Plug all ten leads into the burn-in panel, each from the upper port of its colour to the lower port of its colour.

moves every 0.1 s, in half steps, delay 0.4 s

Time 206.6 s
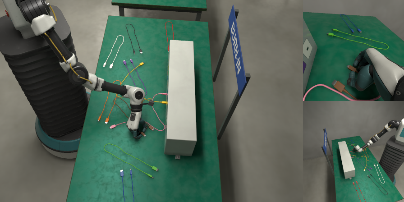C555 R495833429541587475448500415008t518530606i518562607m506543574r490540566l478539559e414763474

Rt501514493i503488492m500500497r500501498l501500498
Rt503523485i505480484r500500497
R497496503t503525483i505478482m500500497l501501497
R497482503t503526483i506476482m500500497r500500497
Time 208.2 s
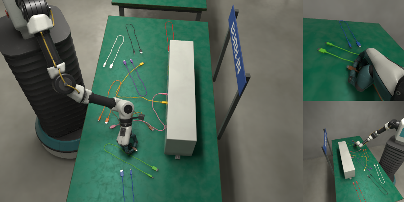C555 R484829403543588478454500411001t518534606i518557608m507543564r490541558l478541552e402755451

hold
hold
hold
hold
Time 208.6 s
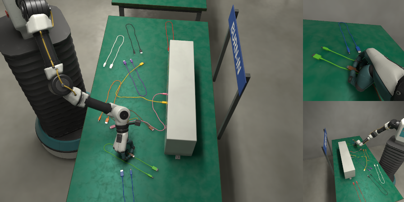C555 R481829397543588478456500410002t518534606i518557608m507545563r490542556l478542551e401753449

R500496504
hold
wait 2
R499502503500498500500
R498510501500496500500
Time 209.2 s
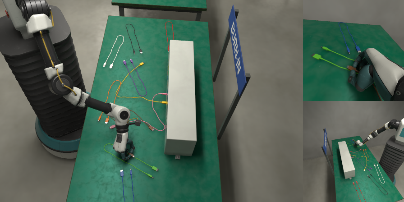C555 R481829397543588478455500410002t518534606i518557608m507545562r490543556l478542551e401753449

R498512501
R501506502500498500500
hold
R499500503t502514492i503486490
Rt502517490i504484488
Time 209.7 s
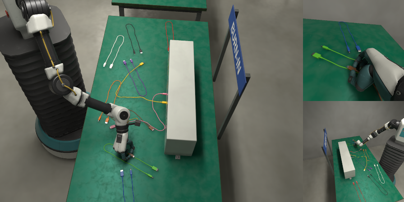C555 R481831398543588479457500410002t518534606i518557608m507545562r490543556l478542551e401754450

Rt502519488i504481486
Rt503522486i505479484
Rt502520488i504481486
R500502504t502516491i503484489
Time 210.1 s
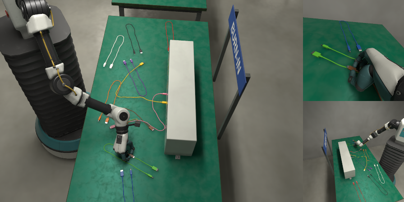C555 R481832397543588479457500410002t518534606i519557608m507545562r490543556l478542551e401754451

R500506504t502512494i503487492
R500508504t501510495i502489493
R502508506t501508496i502491494
Rt500506497i501493496
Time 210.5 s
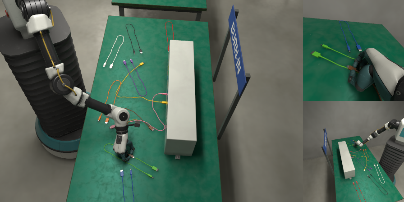C555 R481832397543588479457500410002t518534606i518557608m507545562r490543556l478542551e401754451

Rt500505499i500493497
Rt500504499i500494497
Rt500503499i501495498
Rt500506498i501492497m500500501r500500501l500500501
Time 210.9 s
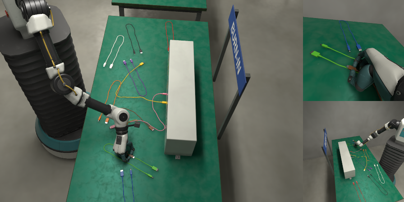C555 R481833397543588479457500410002t519534606i520557607m507545562r490543556l478542551e402755452

R498502505t501514493i503485491m500499503r500499502l501499502
R498498505t503523486i505478484m500499502
Rt503526483i506476481l501500500
Ri506475481m500501499r500501499
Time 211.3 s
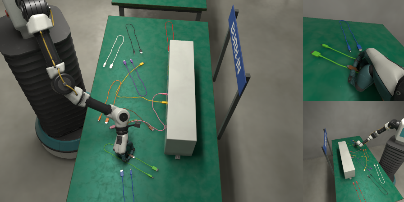C555 R482833397543588479457500409002t519534605i519557607m507545562r490543556l478542551e402755452

hold
Rt503526481m500501499l500500499
R500500504m500500499r500500499
hold
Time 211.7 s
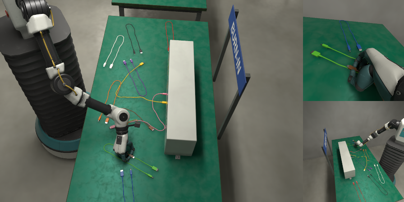C555 R481833397543588479457500409001t519535606i519557607m507544565r490542558l479541552e402755451

hold
R500486504
R500472506
R507456514500496500500t503525482i506475482
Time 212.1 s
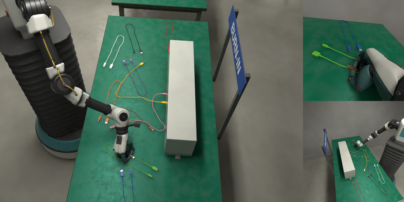C555 R481833397543588479457500410001t519536606i518558607m507545563r490543556l478542551e402755451

R516452530500492500500t502521485i505478485m500500499r500501499l500501499
R527464560500486500500t501517489i504482489m500501498r500501498
R540480583500482500500t500513492i503486492l500501499
R546488596500478500500
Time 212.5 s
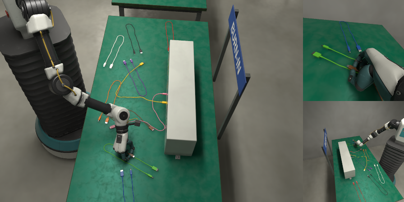C555 R481831398543588480457500410001t519536606i518558608m507545563r490543556l478542551e401754449

R549488597500476500500m500499501r500500501
R546490596501476502500
R546490596501476502500
R548490595500478500500
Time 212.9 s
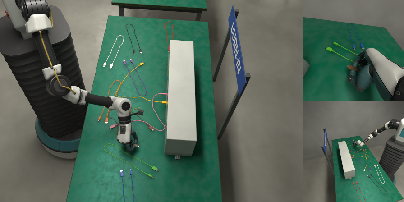C555 R488824411545588484467500406002t518535607i518557608m507546561r490544555l478543550e399752447

R544490590500478500500l501499501
R536492574500482500500
R525494555500486500500
R513496529
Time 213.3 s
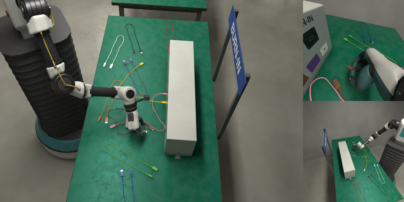C555 R496823428546588491481500402001t518535607i518557608m507545562r490544555l478543550e401758455

hold
hold
hold
hold
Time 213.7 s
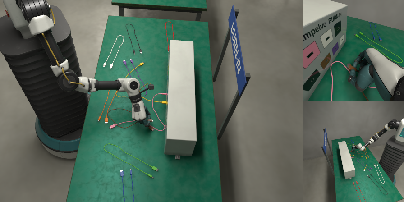C555 R504822444547588497495500400001t518535607i518557608m507545562r490544556l478542551e404763464

R523496500496494501500
R548498497491488505500
R561498499488488509500
R555498499488490507500t502516491i504484490
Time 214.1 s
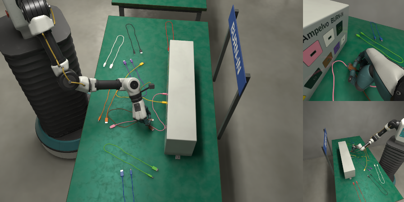C555 R505822444547588497495500400001t518535607i518557608m507545562r490544556l478542551e404763464

R544496498493494503500t502519488i504482487
R530496500t503521486i505480485
R515494501t502518489i504483488r500500499
Rt501513493i503487492
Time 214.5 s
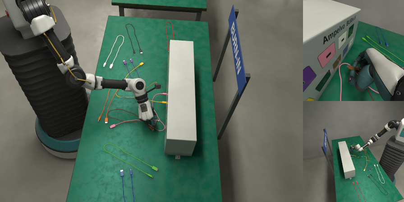C555 R514822443543590495502494400001t518535607i518557608m507545562r490544556l478542551e412763470

hold
R498496501500500500500
R498496501
hold
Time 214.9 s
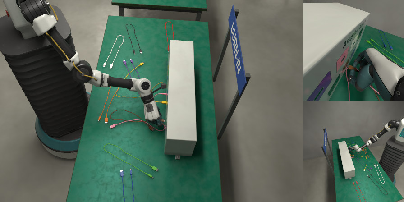C555 R520822443543590494504492400001t519535607i518557608m507545562r490543556l478542551e419761476

hold
hold
R496494500
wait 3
R503496501
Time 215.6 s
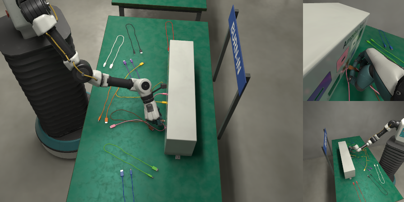C555 R520822443543590494504492400001t519535607i518557608m507545562r490543555l478542551e419761476

R504496500
R507496502
R505496502
hold
Rt502516491i504484490
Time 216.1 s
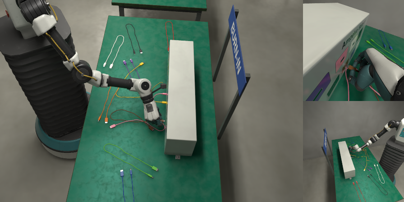C555 R519822443543590494504492400001t519535607i518557608m507545562r490543555l478542551e419761476

R503496501t502519488i504482488
Rt503522486i505480486
Rt503524484i505478483
Rt504525483i506477482
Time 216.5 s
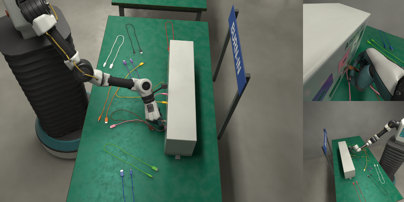C555 R520822443543590494504492400001t518535607i518557608m507545562r490543555l478542551e421760477

Rt504527480i506475480
hold
hold
hold
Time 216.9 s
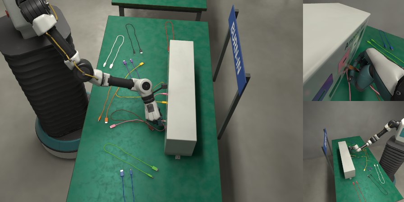C555 R520822443543590494504492400001t518535607i518557608m507545562r490543555l478542551e421760477

hold
hold
hold
hold
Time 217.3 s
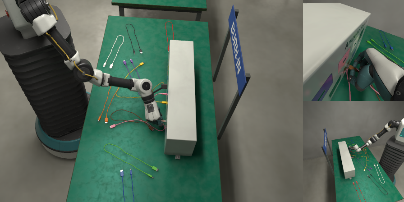C555 R520822443543590494504492400001t518535606i518557608m507545562r490543555l478542551e421760477

hold
hold
R503494503
R501492504
R502492506
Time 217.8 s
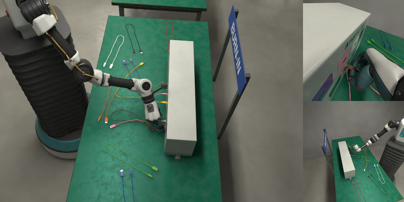C555 R520822443543590494504492400001t519535606i518557608m507545562r490543555l478542551e421760477

hold
hold
R497494503
R493494503
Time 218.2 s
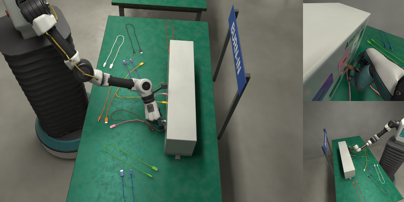C555 R520822443543590494504492400000t519536606i518557608m507545562r490543555l478542551e421760477

Rt503525482i506476481
Rt502521486i505479485m500501499l500501499
Rt502517489i504482488m500501498r499501498
Rt501513493i503486492m500501499r499501499
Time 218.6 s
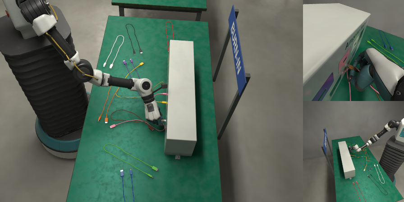C555 R520822443543590494504492400000t519536606i518557608m507545562r490543555l478542551e420761477

Ri503487492
Rt501513493m500499501r500500501l500499501
R498496501500500506500
R499498503502500510500
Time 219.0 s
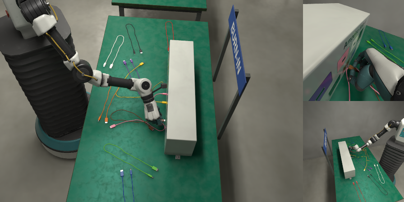C555 R520822443543590494504492400001t519535606i518557608m507546561r490544554l478543550e420761476

R501498502
hold
R498498501
hold
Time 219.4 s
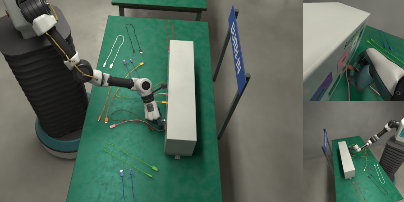C555 R520822443541591495504492400001t519535607i518557608m507545562r490544555l477542550e420761476

hold
R498496501
hold
hold
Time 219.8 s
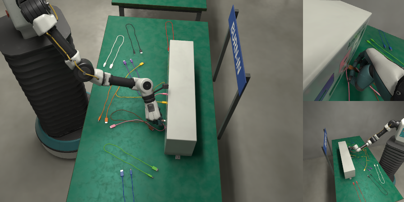C555 R520822443539592495504493400001t519535607i518557608m507545562r490544555l477542550e421760477

R500496500
R503498501
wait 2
R501496502t501515492i503486491m500500501r500499500
Rt502518490i504483489
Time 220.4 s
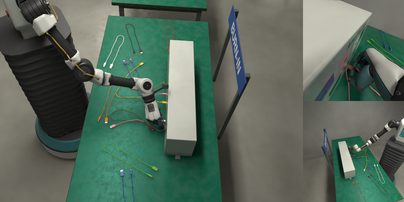C555 R520822443539592495504493400001t519535607i518557608m507545562r490544555l477542550e422760477

Rt502520488i504481487
Rt503523485i505479484
R501496502501500502500t503526481i506476481
R501494502500500504500t503527480i506475480
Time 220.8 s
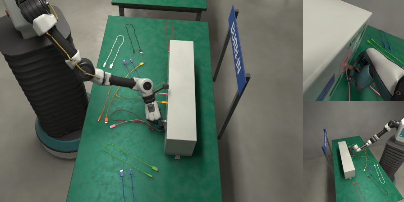C555 R520822443539592495504493400001t519535607i518557608m507545562r490543556l477542550e422760478

R501492502500500506500t503525483i506477481l501500500
R501492502499502503500i506476479
R501496502499504498500i507474477
R501498502500502494500
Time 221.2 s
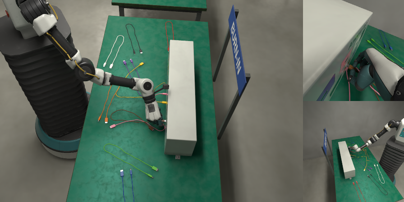C555 R520823443538592495504493400000t519536606i519556608m507545562r490543556l477542550e422760478

R501498502499498492500i507474476
R501496502500496494500
R501496502499494498500
R501494502500496504500
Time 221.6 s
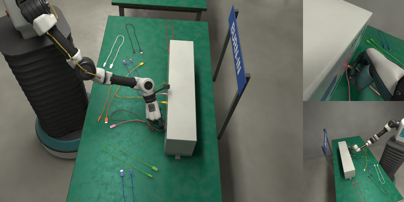C555 R520823443537593494503493400000t519538605i518557609m507545562r490543556l478542550e424759479

R501494502500500506500
hold
R501496504500502500500
hold
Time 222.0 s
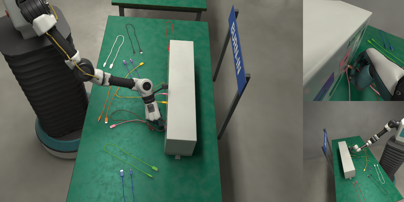C555 R520823443540592495505493400000t519538605i518557609m507545562r490543556l478542550e422760478

hold
R482496503499500498500
R460496500499502498500
R440500488501508497500t503521487i507475477
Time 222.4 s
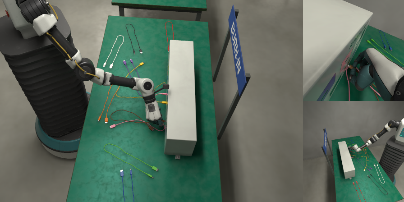C555 R520823443538593495504493400000t519538605i518557609m507545562r490543556l478542550e423759478

R435502473502514495500t503517491i506478481m500501499r500501499
R424508451505522492500t502513494i505481484m500501498r500501498l500501499
R418510434507530489500t501508497i504485488
R418512428507534489500m500499500r500500499
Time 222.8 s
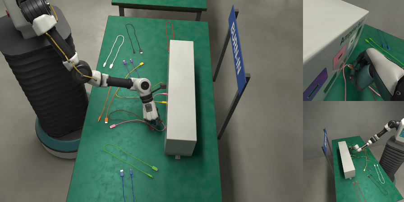C555 R516823443539592494503493400000t519538605i518557609m507545562r490543556l478542550e418761475

R424514432505532490500r500500501l500500501
R448516451504524492500
R471520468502516495500
R494524485
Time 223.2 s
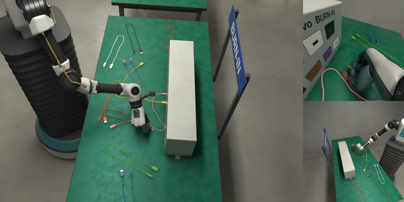C555 R500825432543590491486497401000t519537605i518556609m507546561r490544554l478543549e407761463

R507526495
R507516502
hold
Rt501512496i504483486m500500501l501499500
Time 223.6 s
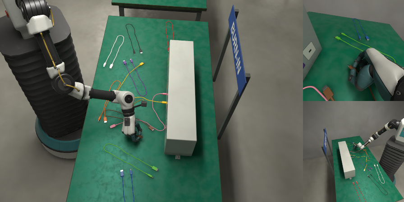C555 R491829422546588486471501404000t519537605i518556609m507545561r490544555l477543550e401759456

Rt502515494i505481484
Rt502517492i506479481
Rt501509496i503488491
R501504502t500499500i500499500m500500499l500501500
